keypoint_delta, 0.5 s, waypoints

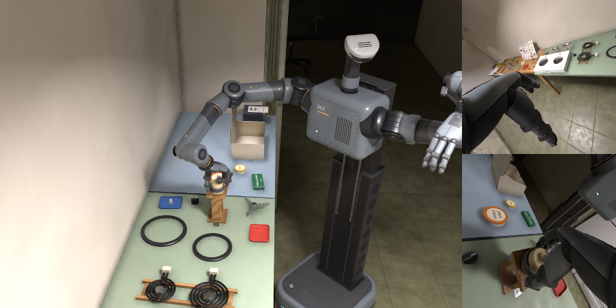R -58 1087 1543, 0 100 0, 80 0 60, 68, tips 17 4 124, 27 89 125, 6 89 125, -13 40 67. L 597 703 1132, 0 100 0, 73 0 68, 96, tips 17 13 122, 29 -106 123, 6 -107 125, -18 -107 121. Camera 1250, 0 52 85, 100 0 0

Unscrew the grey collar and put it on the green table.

R501500499508500506492501495t500505500i500496500m500495500r500501500 L501500499
